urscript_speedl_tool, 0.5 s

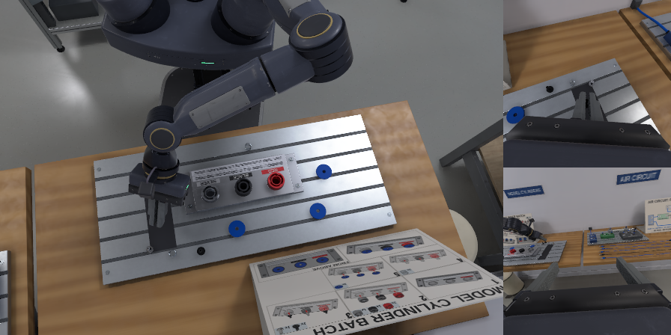R -647 602 587, 21 30 -93, -98 2 -22, 110. L -173 794 148, -16 78 -61, -97 0 25, 6. Base. Camera 876, 4 95 32, 100 -4 0

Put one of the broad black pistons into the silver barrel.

speedl(in_tool([0.000, -0.001, 0.000, 0.00, 0.00, 0.00]), a=5) # right
rq_move(0) # right
speedl(in_tool([-0.114, -0.133, -0.086, 0.07, -0.28, -0.09]), a=5) # left
rq_move(255) # left
set_base([0.000, 0.000, 0.000])
